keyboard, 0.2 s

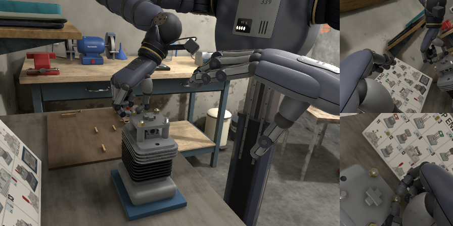R -70 232 556, 0 100 0, -72 0 -70, 5, tips 18 32 105, 18 62 107, 7 43 73, -10 41 65, -22 39 59. L 91 120 319, -51 76 40, 60 65 -47, 96, tips 15 12 123, 21 -106 124, 4 -107 125, -13 -107 121, -28 -103 103. Base. Camera 1286, 3 36 93, 100 -7 0

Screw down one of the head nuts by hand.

R> a1 s1 q23 z4 thumb 1 0 0 middle -1 1 1
